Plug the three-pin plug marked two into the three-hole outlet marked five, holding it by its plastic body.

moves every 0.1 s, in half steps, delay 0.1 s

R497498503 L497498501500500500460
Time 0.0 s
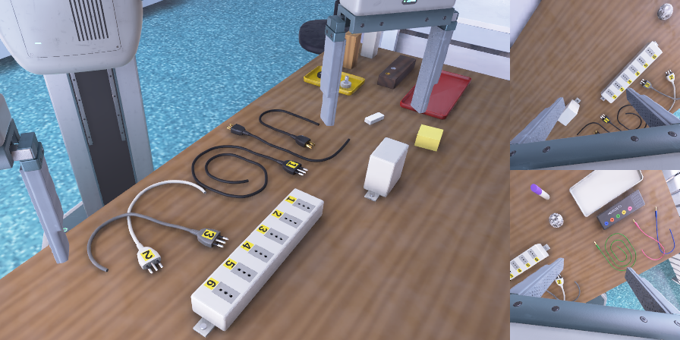C538 R432582321500600500404500474128e362533365 L539575383500600500404500473128e554522466

L486500503498500499460
L471504504498498499460
L444510507496496499461
L420516509495496496500
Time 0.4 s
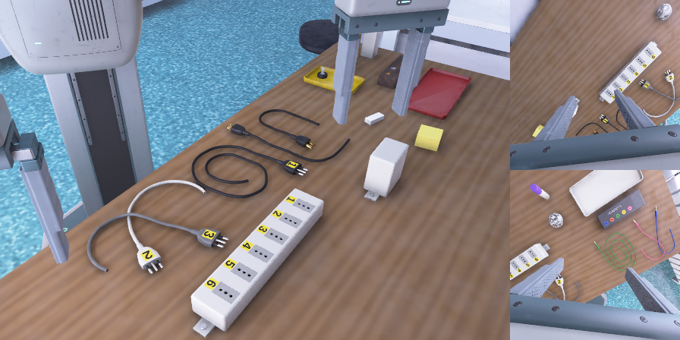C538 R432582321500600500404500474128e362533365 L537575383500600499404500473065e554522466

R497498501 L397524508493494495500
L379530510491494495500e492494482
L370534511489492496500e488492476
L365536512489492496500e483490466
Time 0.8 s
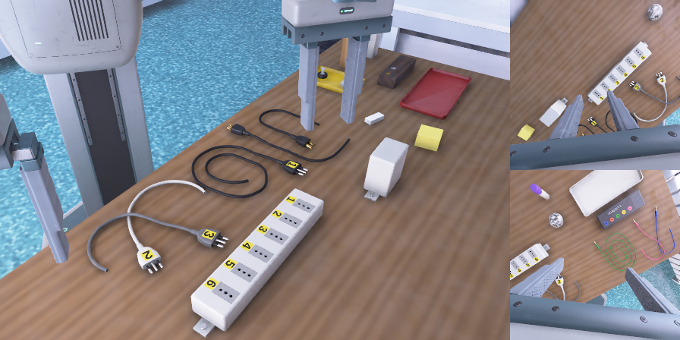C538 R432582321500600500404500474128e362533366 L519580384504600494405502469050e553521464

L365538512489490496500e478490456
L364540509489490496500e472488445
L367544508486490497500e464484437
L368546506486490497500e456484428
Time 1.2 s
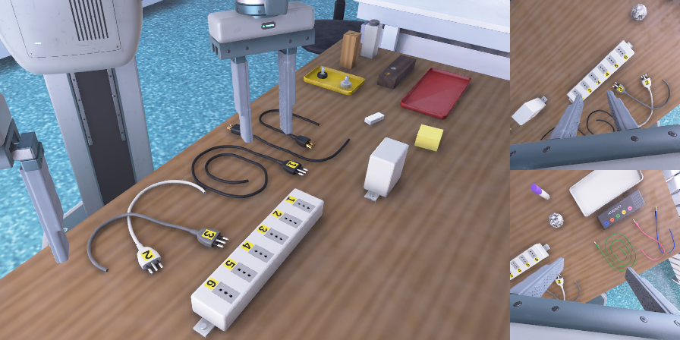C538 R433582321500600500404500474128e362533366 L500586385507599489407503464050e551520459

L368550504487490495500e450486417
L371552503485488494500
L372556499483488494500
L377562499483486494500
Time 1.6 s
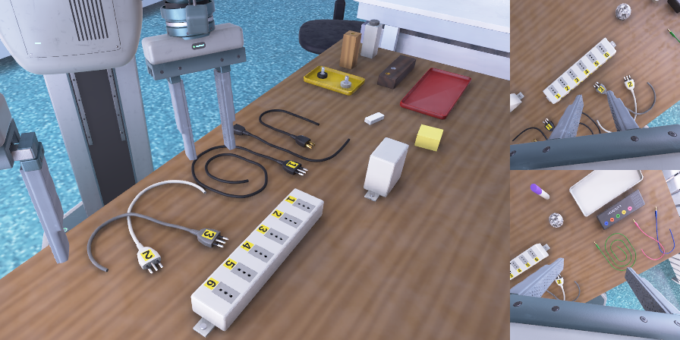C538 R433582321500600500404500474128e362533366 L479594386512598482409503458050e543517446

L381568494481486493500
L386576490479484492500e391518380
L397586483476482489500
L413596476474480488500
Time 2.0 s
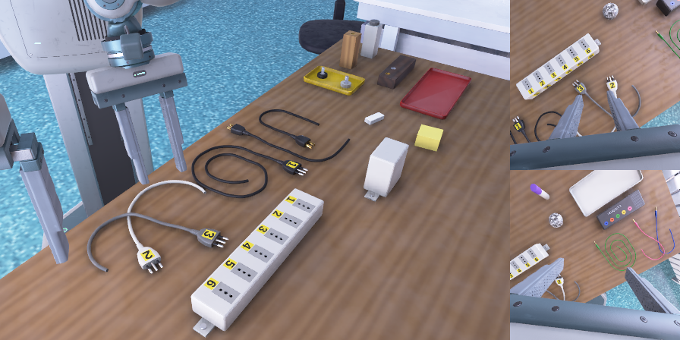C538 R432582321500600500404500474128e362533366 L460606384518594473413503450050e528518428

L436598472474480488500
L461596468476482491500
L483580470483488494500
L498562476
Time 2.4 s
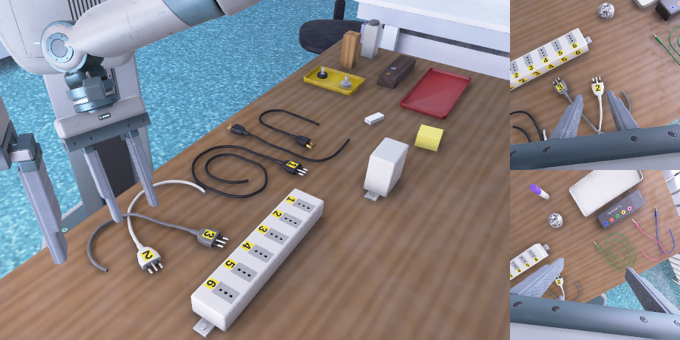C538 R432582321500600500404500474128e362533366 L450622379528589463419501441050e510526411

L504538484
L505520493
L501506498498500499500
hold
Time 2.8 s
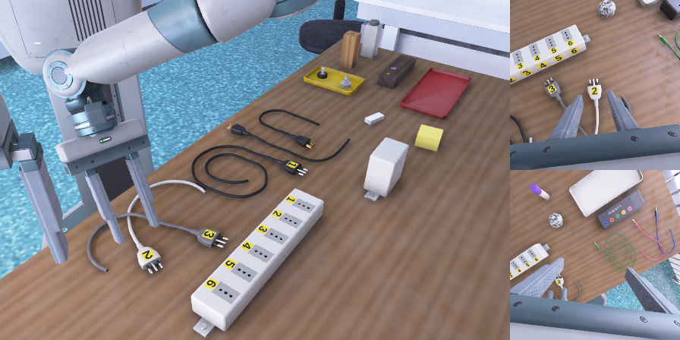C538 R432582321500600500404500474128e362533366 L451629376530587461420500439050e507533407

L499498502
hold
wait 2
L499496502
L499496504
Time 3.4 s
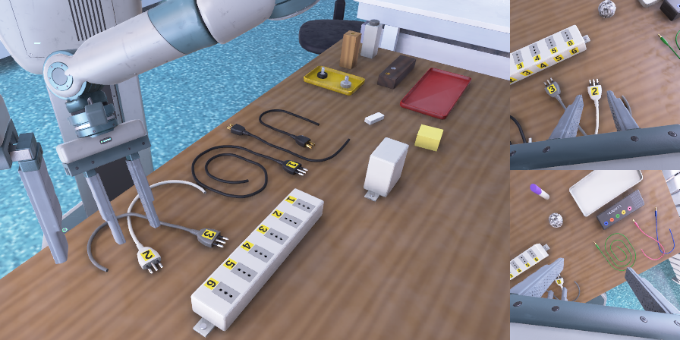C538 R432582321500600500404500474128e362533366 L451629376530587461420500439050e507533407

hold
hold
hold
L503508497
L507518494
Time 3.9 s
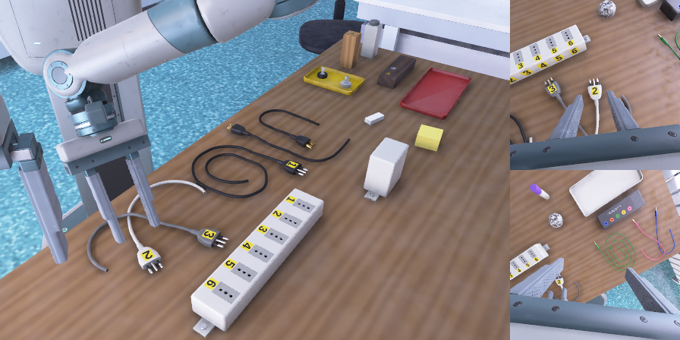C538 R432582321500600500404500474128e362533366 L451629377530587461420500439050e507533407

L511530487499500502500e508520501
L513538483
L513538483
L512536485
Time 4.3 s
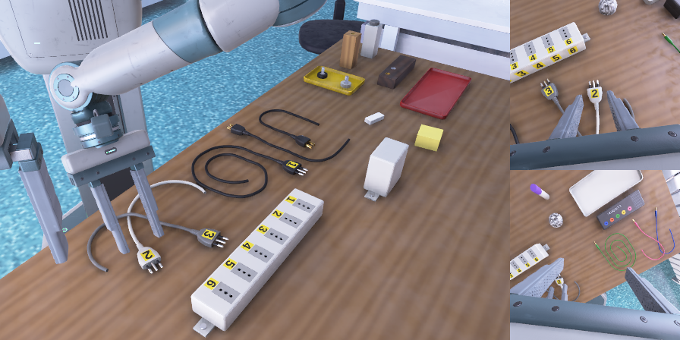C538 R432582321500600500404500474128e362533366 L453634374529587461421500439050e508537407

L508528490
L507520494
L503510497
L503504499
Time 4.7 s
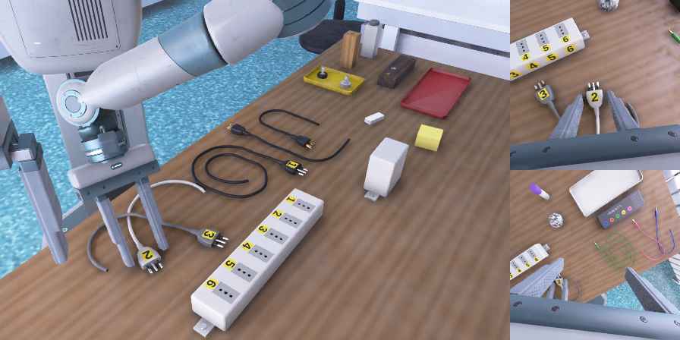C538 R432582321500600500404500474128e362533366 L454638372529587461420500439050e508539407

hold
L500498500500500500460
L499498502500500500460
L499498502500500500460
hold
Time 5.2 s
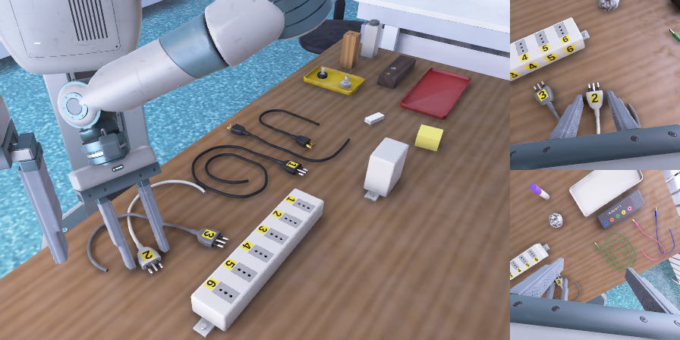C538 R432582321500600500404500474128e362533366 L454639372529587461420500439050e509540407

hold
L499498502500500500460
L499498502500500500490
L499498502500500500490
L499498502500500500490
L499492502
L499486502
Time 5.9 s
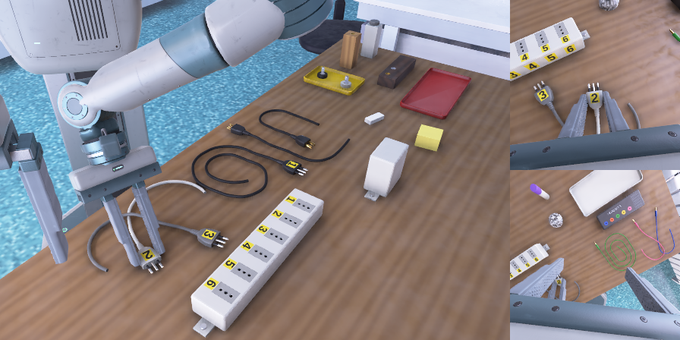C538 R432582321500600500404500474128e362533366 L454639372529587461420500439033e509540407

L499482502
L499482502
L499486502
hold
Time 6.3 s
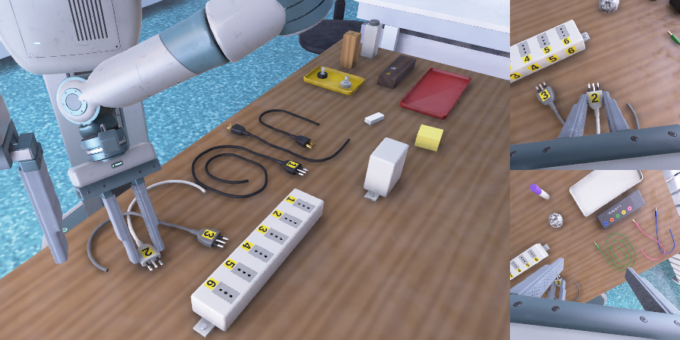C538 R432582321500600500404500474128e362533366 L454637372529587461420500439033e509539408

hold
hold
L508496496500494496500
L518496492498486489500
L534496483497474480500
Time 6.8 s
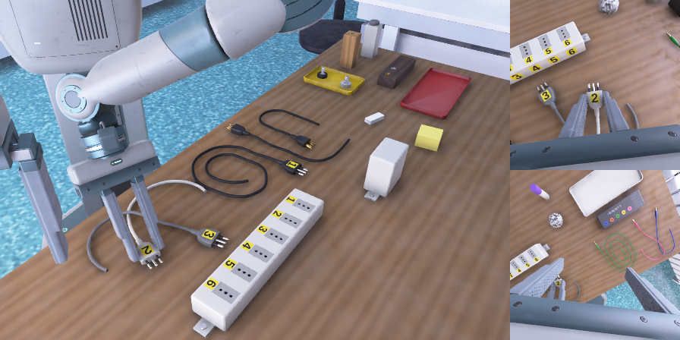C538 R432582321500600500404500474128e362533366 L455636372531587461421500438033e508538407

L544494478494464476500
L552486470489454479500
L554476469482446485500
L548472469476442495500
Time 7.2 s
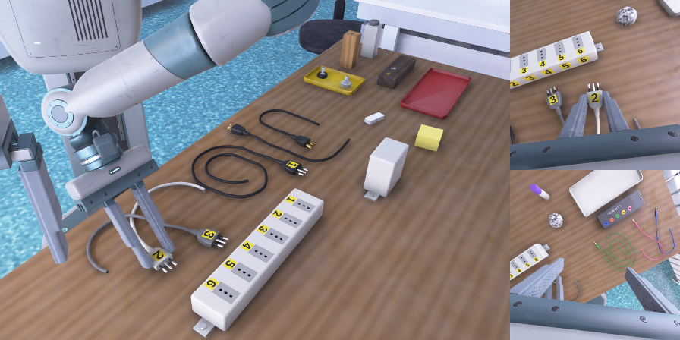C538 R432582321500600500404500474128e362533366 L461635369545582466433506426033e503538405

L540472472473438503500
L530478477475438510500
L522484482477438515500
L511492487480440518500e509512503
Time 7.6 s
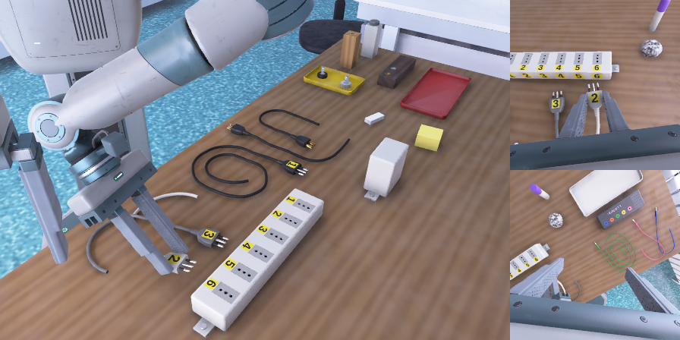C538 R432582321500600500404500474128e362533366 L468631364556578473462496408033e502539404

L505498493483440522500
L497500501488440526500
L495498509496442528500
L497488514508450537500
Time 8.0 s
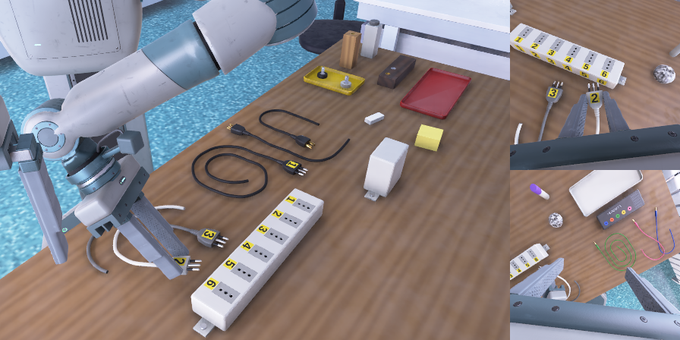C538 R432582321500600500404500474128e362534366 L470631362554583486501484401033e505542405

L504476518517462547500
L516464519522476555500
L525458520522486562500
L533456514519492565500
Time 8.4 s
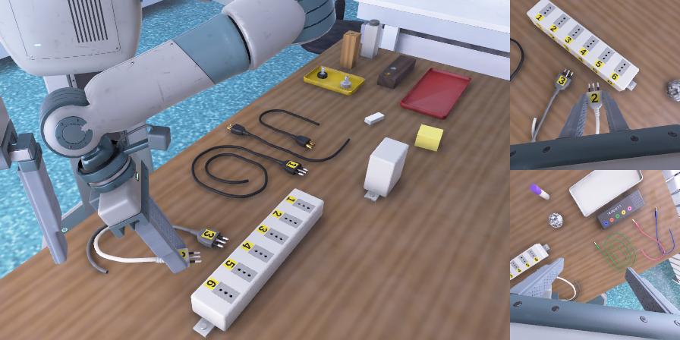C538 R432582321500600500404500474128e362534366 L471627364532595504524496403033e518543413

L540456508512494566500
L548462499500490564500
L554468486488482560500
L554480475477472551500
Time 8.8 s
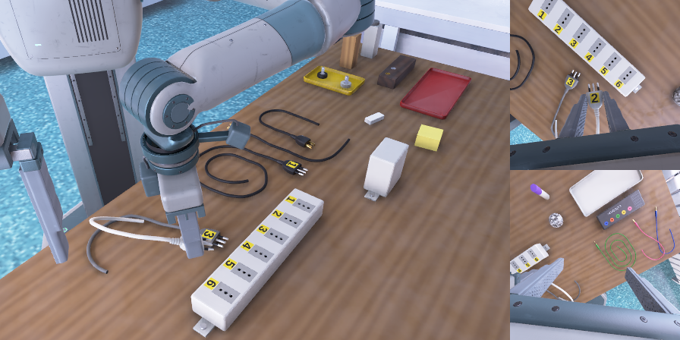C538 R432582321500600500404500474128e362534366 L477621365496599509527510404033e535548427

L553488466469462542500
L545498466465456536500
L537500469464454534500
L530502477463454535500e558538596
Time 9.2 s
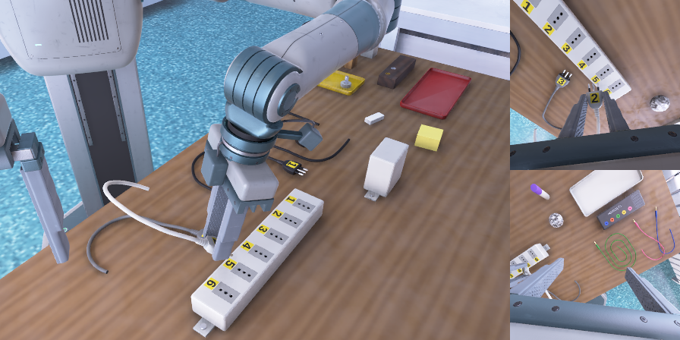C538 R433582321500600500404500474128e362534366 L486619360472595490544504411033e548554443

L526500482463456537500
L522500491462460539500
L520500497461462543500
L518500503461466543500
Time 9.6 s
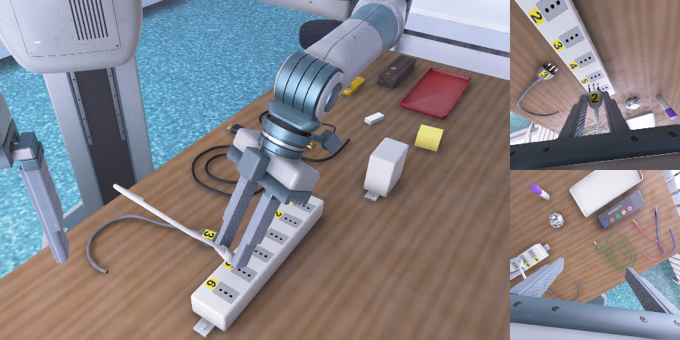C538 R433582321500600500404500474128e362533365 L490620357461586466563498422033e555558456

L517498506458468544500
L514498509460472538500
L511498511464476534500
L507498509471482526500
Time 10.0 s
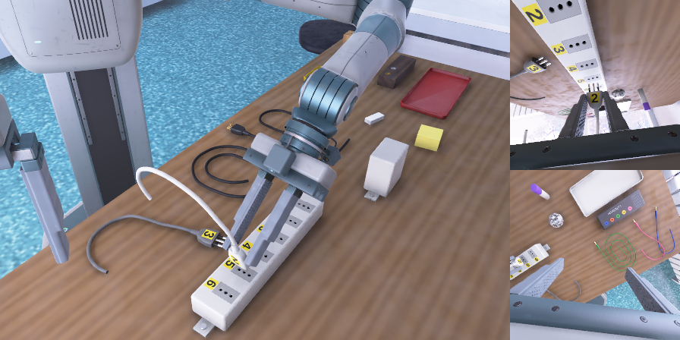C538 R433582321500600500404500474128e362533365 L493620358451562439578499437033e561567478

L505498508478488518500
L502498505486492510500
hold
hold
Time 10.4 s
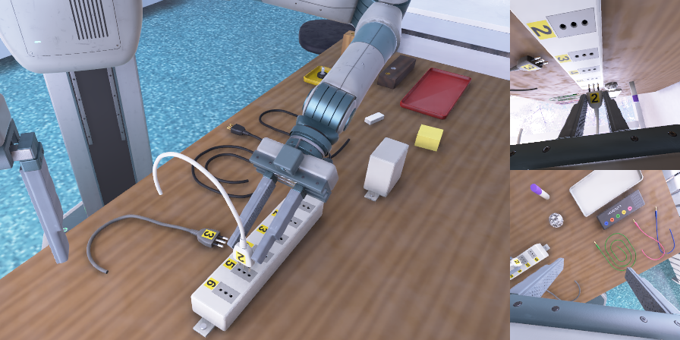C538 R433582321500600500404500474128e362533365 L495620359450549428582500443033e562570484

hold
hold
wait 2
L493496502
hold
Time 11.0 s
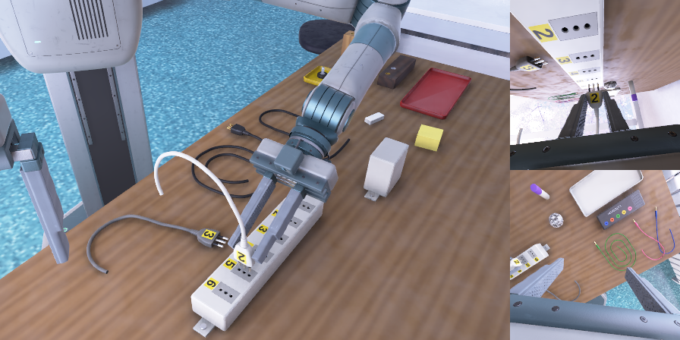C538 R433582321500600500404500474128e362533365 L495621359450549428582499443033e562570484

hold
hold
hold
L497500501499500502500
L499504502
